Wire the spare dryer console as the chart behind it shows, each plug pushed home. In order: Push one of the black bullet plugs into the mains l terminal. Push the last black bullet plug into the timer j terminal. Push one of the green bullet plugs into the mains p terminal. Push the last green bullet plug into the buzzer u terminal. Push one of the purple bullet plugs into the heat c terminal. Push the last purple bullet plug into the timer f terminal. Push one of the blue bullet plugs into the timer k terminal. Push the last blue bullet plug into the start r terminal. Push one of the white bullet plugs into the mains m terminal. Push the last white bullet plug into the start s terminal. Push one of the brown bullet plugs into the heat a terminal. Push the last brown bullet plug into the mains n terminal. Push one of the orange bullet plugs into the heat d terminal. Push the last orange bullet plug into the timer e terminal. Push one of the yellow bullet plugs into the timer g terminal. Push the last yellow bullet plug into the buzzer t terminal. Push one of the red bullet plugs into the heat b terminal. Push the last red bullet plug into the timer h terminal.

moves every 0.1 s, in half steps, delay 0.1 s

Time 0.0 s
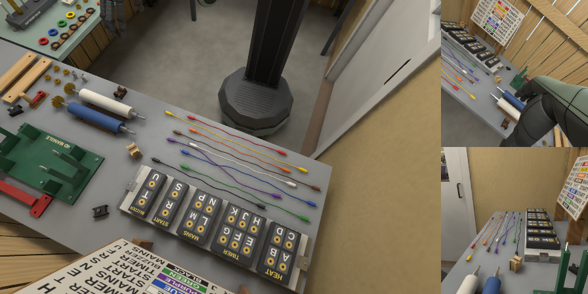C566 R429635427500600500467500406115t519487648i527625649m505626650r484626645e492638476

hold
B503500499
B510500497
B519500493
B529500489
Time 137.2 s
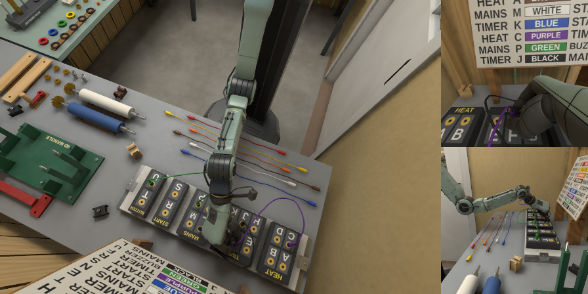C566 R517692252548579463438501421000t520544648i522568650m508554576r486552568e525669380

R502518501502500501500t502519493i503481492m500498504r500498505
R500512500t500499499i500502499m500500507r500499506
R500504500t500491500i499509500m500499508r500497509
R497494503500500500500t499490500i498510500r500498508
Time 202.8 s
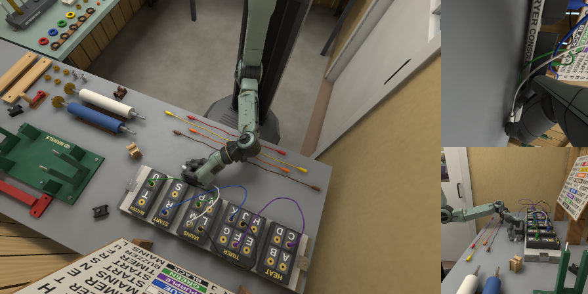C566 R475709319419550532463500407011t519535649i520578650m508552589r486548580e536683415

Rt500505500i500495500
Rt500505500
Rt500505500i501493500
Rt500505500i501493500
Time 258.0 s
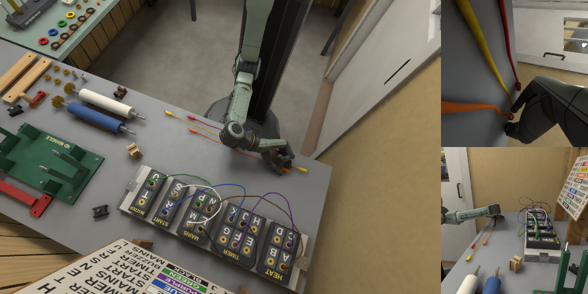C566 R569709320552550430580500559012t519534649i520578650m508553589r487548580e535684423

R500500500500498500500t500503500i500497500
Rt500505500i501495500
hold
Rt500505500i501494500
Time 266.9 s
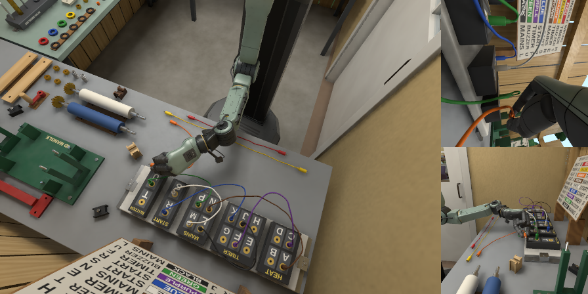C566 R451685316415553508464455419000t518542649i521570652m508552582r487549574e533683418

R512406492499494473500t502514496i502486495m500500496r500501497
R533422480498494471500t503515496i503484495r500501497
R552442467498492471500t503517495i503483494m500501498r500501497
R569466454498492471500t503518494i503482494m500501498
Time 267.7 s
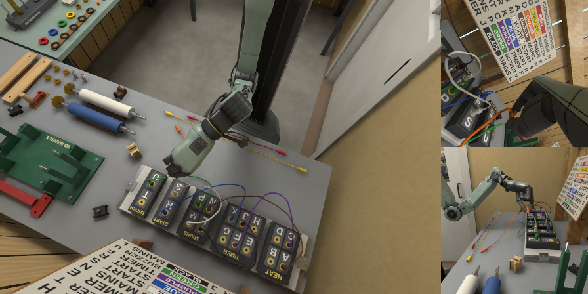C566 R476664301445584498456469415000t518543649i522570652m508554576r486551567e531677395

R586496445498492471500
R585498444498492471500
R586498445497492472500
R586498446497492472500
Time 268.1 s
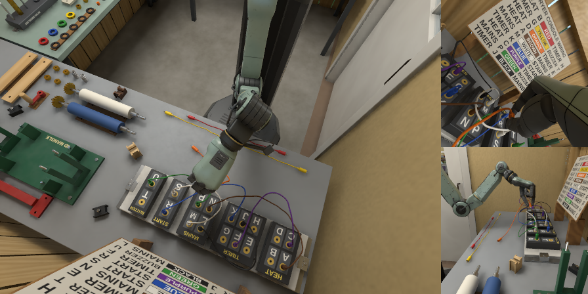C566 R497664288464593494456478413000t518543649i522570652m508554576r486552567e533672384

R586498445498492471500
R585498444498492471500
R586498445496492470500
R586498446495492472500
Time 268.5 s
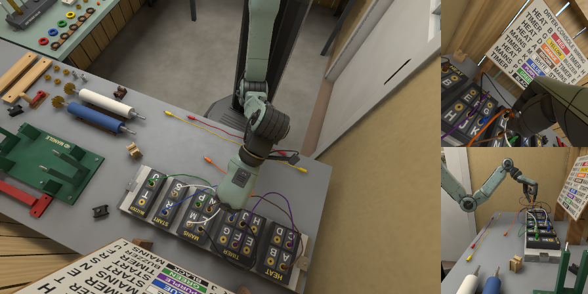C566 R517664276485599491457486411000t518543649i522570652m508554576r486552567e536666375

R584498446495492472500
R584502446498494471500
R582506445498492471500
R572516451494492469500
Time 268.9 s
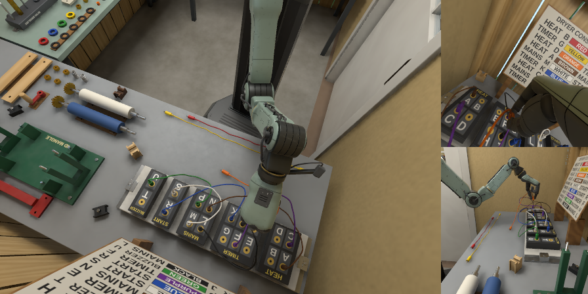C566 R537664264508599490460494409000t518543649i522570652m508554576r486552567e539660367

R560534459495492467500
R539558472496492465500
R516574483495492467500
R501580494495494472500
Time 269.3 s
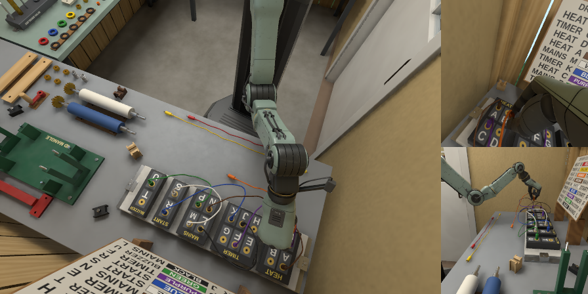C566 R550673256532594490465502406000t518543649i522570652m508554576r486552567e537661368

R496572500496496479500
R495550502496498489500
R497528501
R497512501t503517495i503482494
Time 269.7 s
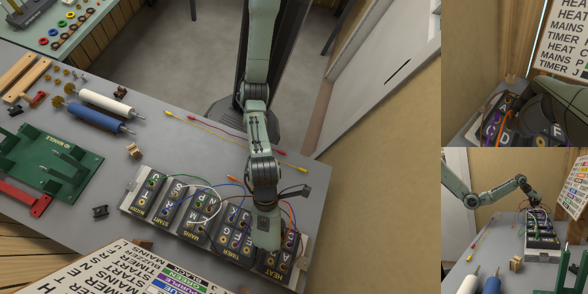C566 R551686255544589489469504405000t518543649i522570652m508554576r486552567e535665373

Rt502512497i502487496
Rt502510497i502488496
Rt502511497r500500501
hold
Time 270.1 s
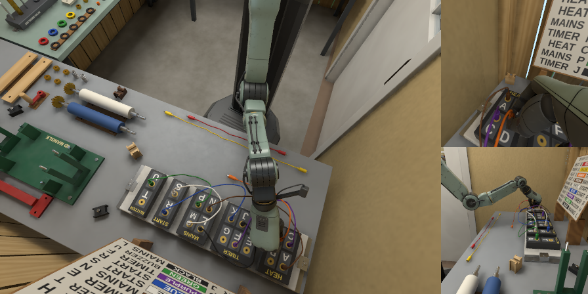C566 R550687255544589489468503405001t518542650i522570651m508554576r486552567e535665373

R500500500501500498500m500500501
R500504500503500497500
R499508502506500496500
R499510502
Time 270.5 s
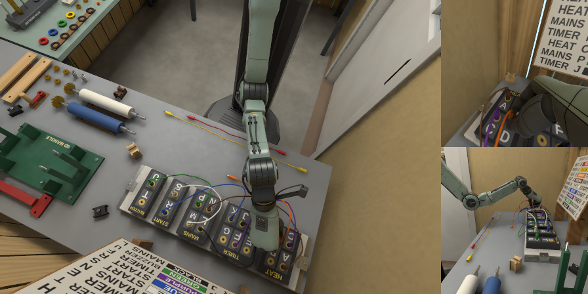C566 R551688256545589490468505405001t518542650i522570651m508554577r486552568e534664373

R500510500
R500510500
R502510501
Rt502512497
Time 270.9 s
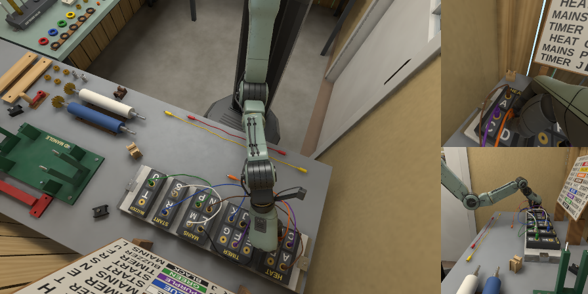C566 R551689256546588491469507405001t518542650i522570651m508554577r486552568e534665373

R500506500t502514496i502486496m500500499
Rt502515495i502484495
Rt502517495i502483495r500500499
Rt503521493i503478492
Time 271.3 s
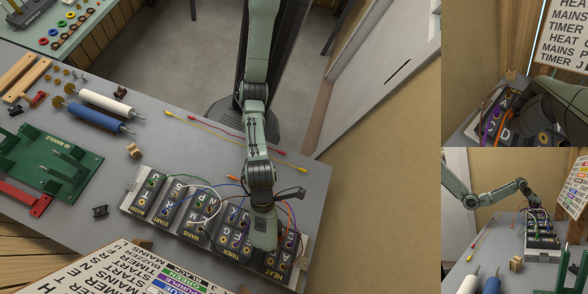C566 R551690256546588491469507405000t519542649i522569651m508554576r486552568e534665373

Rt504531488i505469486m500500501r500500501
R500508500t505536485i506464483r500500501
R502510501t505536484i506464482
R501514503m500500499r500500499
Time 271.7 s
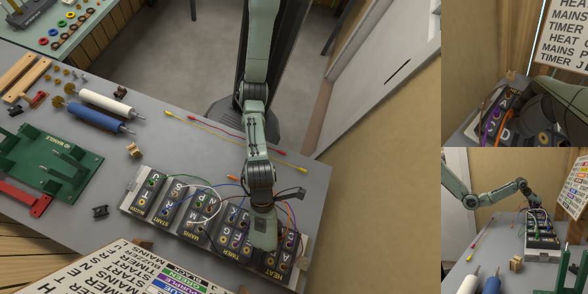C566 R550690256546588491469506405000t518543649i522568651m508554577r486552568e534665373

R501518503
R501522503
R501524503
R501526503
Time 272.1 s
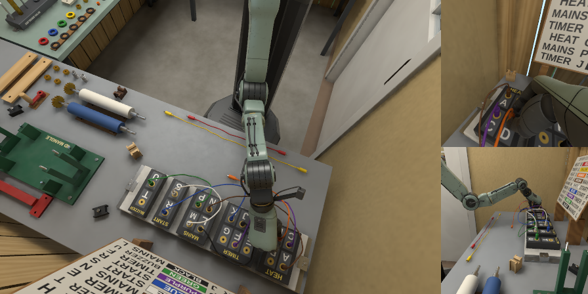C566 R551691256546588490468506405000t518543649i522568651m508554576r486552567e534665374

R501526503
hold
hold
R504526502505498504500t507543480i508458477
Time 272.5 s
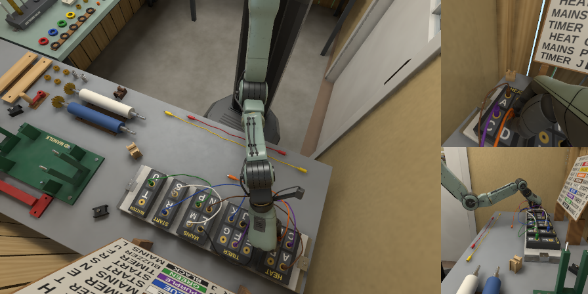C566 R550691256546588490468506405000t518543649i523568651m508554576r486552567e534665374

R504526502507498508500t507544479i508457476
R504524502t507544478
R501528503t507545478
R501532503
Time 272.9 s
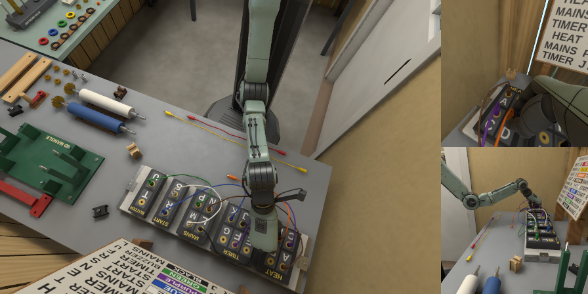C566 R551692256544589492469506405000t518543649i522568651m508554576r486552567e535664373

R501534503
hold
R501534503
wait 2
R501530503t506540481i507461479m500500501r500500501
R502526501504500502500t504522491i504479490m500500502r500498505
R500518500502500501500t502500498i500501497m500499508r500497509
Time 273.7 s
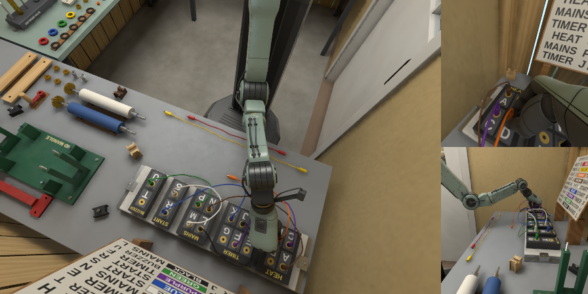C566 R551692256544589492469506405000t518543649i522568651m508554576r486551568e535664373

R500508500t501492499i498510499m500496511r500500508
R500498500500500500500t500491500i495511499m500498510r500499507
R496484500t500491501i497510501m499500507r500499504
R489470504t500497501i498504501m500501502
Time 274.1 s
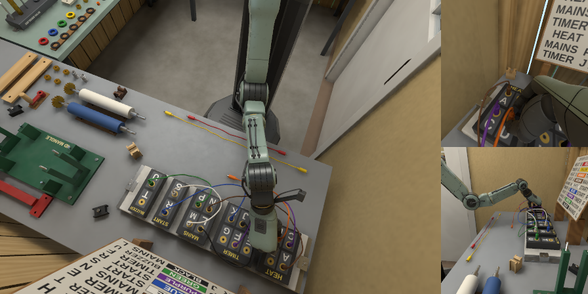C566 R550692255544589492469507405010t520535648i521577650m508551587r486549578e534665373

R483458503i500500501m500501501
R481440503501500503500t500502500i500498500r500500501
R482426501503498508500
R488422503507498519500
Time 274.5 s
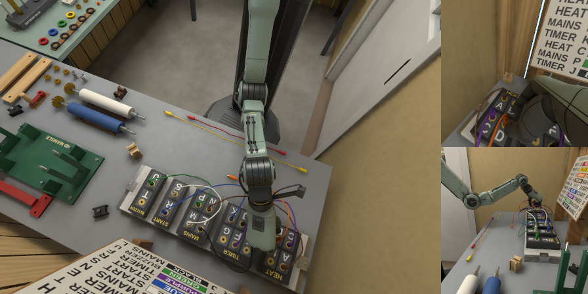C566 R547681256543590492469506405013t520534649i521579650m508552589r486548580e533662369

R493424506508500526500
R498438514510500531500
R495456526513500534500
R491474540512500536500
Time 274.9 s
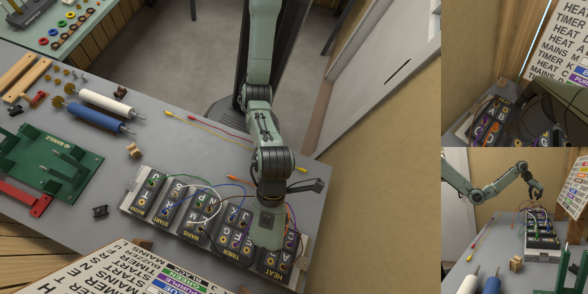C566 R544666259524597498468506406012t520535649i520578650m508552589r486548580e537656362

R486488551512498536500
R484498559514498537500
R484502561514500537500
R484504561512500536500
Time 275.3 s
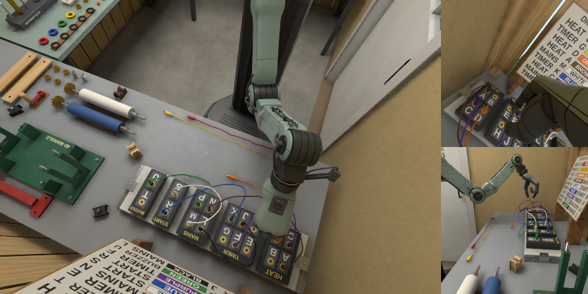C566 R539663271497600506466505406012t520535649i520578650m508552589r486548580e543658365

R482502560512500536500
R481504562515500535500
R481504562515500535500
R481504562514498537500
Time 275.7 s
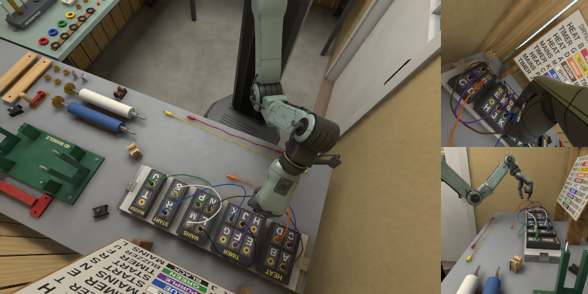C566 R534663285471595515465504406012t520535649i520578650m508552589r486548580e548663371

R483504562514498537500
R483506562514500537500
R482512560512500536500
R482526554512500536500
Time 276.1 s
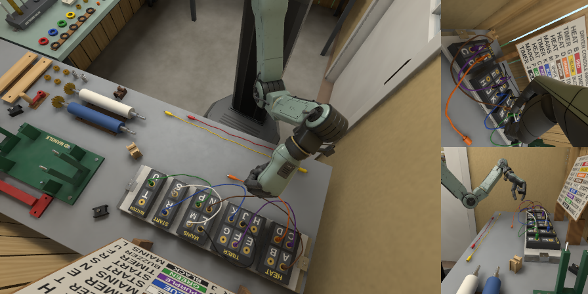C566 R529664298447582522465502406012t520535649i520578650m508552589r486548580e551669381

R486544546513500534500
R492568532510500531500
R496588518510500526500
R499602508508500521500
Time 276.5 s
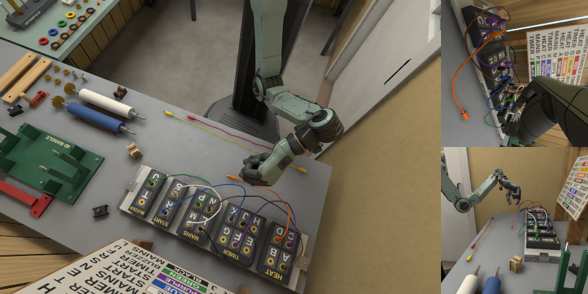C566 R525675307429564528464501407012t520535649i520578650m508552589r486548580e551676394

R501606503507500519500
R497596501504500515500
R492578503503498512500
R491552505
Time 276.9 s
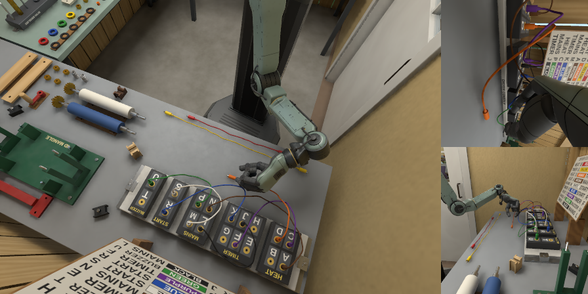C566 R524696308421552531464501407012t520535649i520578650m508552589r486548580e550678399

R491528505501500503500
R495510502
hold
R500500500
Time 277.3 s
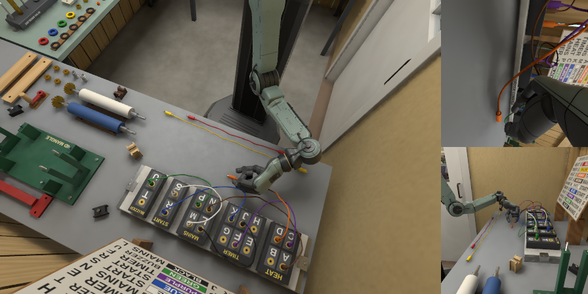C566 R523701309419550531464501407012t520535649i520578650m508552589r486548580e549678400

hold
hold
R495512502
R489524504
R489532506498500499500
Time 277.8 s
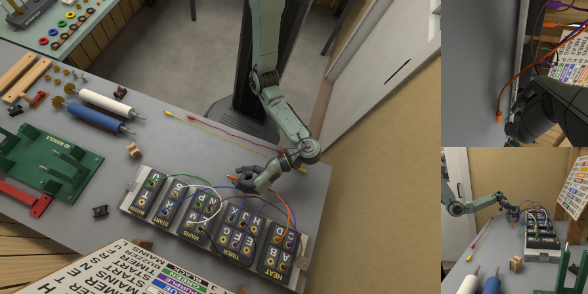C566 R522703309419550531464501407012t520535649i520578650m508552589r486548580e549679401

R489532506
R492524503
R497514501
hold
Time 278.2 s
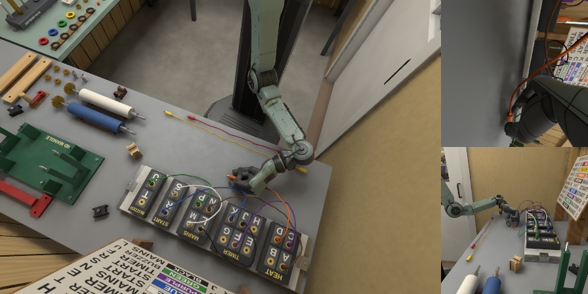C566 R520709310419550531464500407012t520535649i520578650m508552589r486548580e548679403

hold
Ri500499500
Rt500502500i500497500
Rt500505500i501494500
Ri501494500
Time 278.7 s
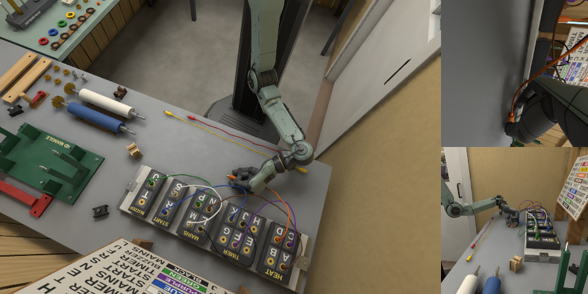C566 R520709310419551531464500407010t519536649i520578651m508552589r486548580e548679403

R500502500t500505500i501492500
Rt500505500i501492499
Rt500505500i501491499
Rt500505500i501491499
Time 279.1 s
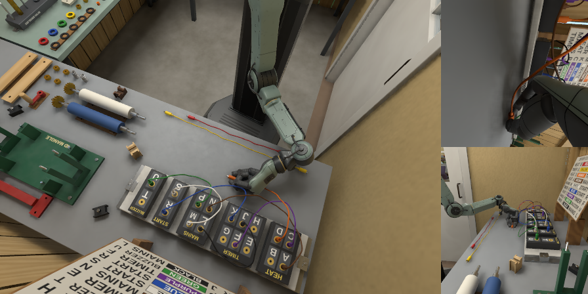C566 R520709310419550531464499407002t519542649i521573651m508552589r486548580e548679403

Rt500501499i501495498
Rt501505498i502492497m500500498r500500498
Rt501506498i502491497m500500496r500500496
Rt501507498
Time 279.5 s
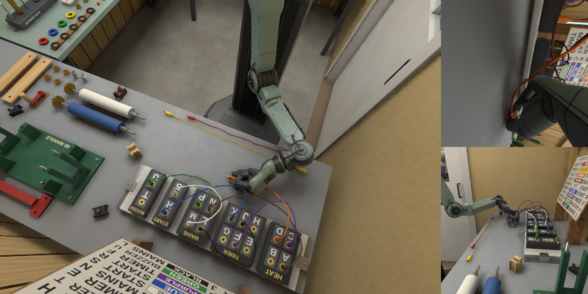C566 R520709310419550531464499407000t519543649i521571651m508552587r486548577e548679403

Rm500500496r500500496
Rm500500496r500500497
Rm500500496r500500497
Rm500500496r500501497
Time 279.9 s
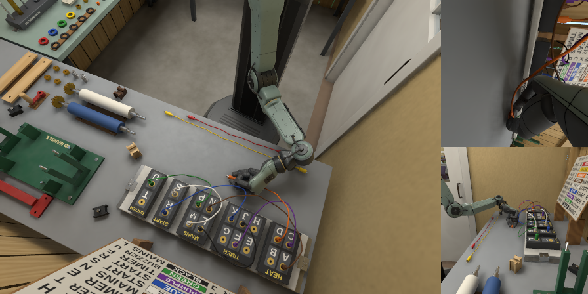C566 R520709310419550531464499407000t519543648i521571651m508553582r486548574e548679403

hold
R499500502m500500497r500501497
R499496502
R500486500
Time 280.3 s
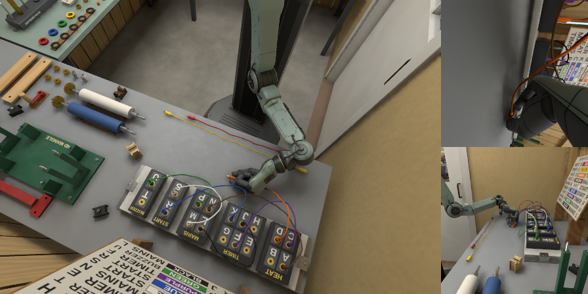C566 R520709310419550531464500407000t519543649i522571651m508553579r486549570e548679403

R500472500t501504499i501494498m500501500r500501499
R500450500t501503499i500495498m500500501r500501501
R500432500499502502500t500504499i500494498m500500502r500500502
R500414500497502503500m500500503
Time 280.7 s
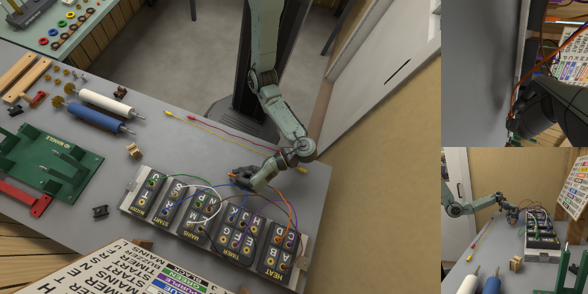C566 R520698310419550531464499407001t520541649i521570650m508553579r486550571e548679402

R500402500495500502500
R500394500494500504500
R500396496494502504500
R502408481489502506500r500500501
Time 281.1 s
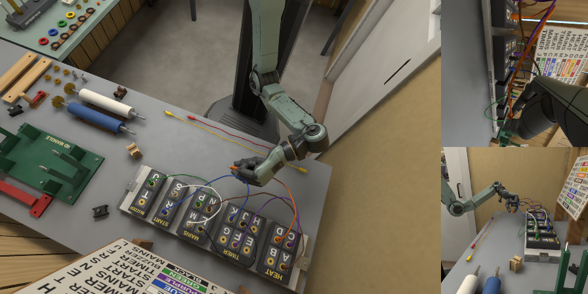C566 R520673309419551528464493407001t519541649i521570650m508553582r486550572e550677398

R506426463483502508500t501506498i501493498
R511454441477502512500t501507498m500500499r500500499
R513482422472502514500i501492498m500500498r500501498
R513508418470502513500m500500497
